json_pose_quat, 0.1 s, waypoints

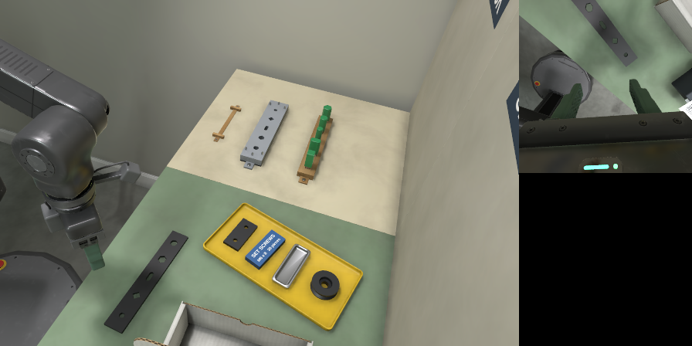R 529 -189 175, -1 0 -100, 52 -85 0, 68. Base. Camera 775 -577 773, 4 70 -72, 100 2 8
{"arm": {"position": [0.529, -0.189, 0.175], "rotation": [0.001, 0.962, 0.272, -0.003], "gripper": 0.068}, "base": [0.000, 0.000, 0.000]}

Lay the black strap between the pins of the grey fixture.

{"arm": {"position": [0.586, -0.156, 0.084], "rotation": [0.001, 0.878, 0.478, -0.002]}}
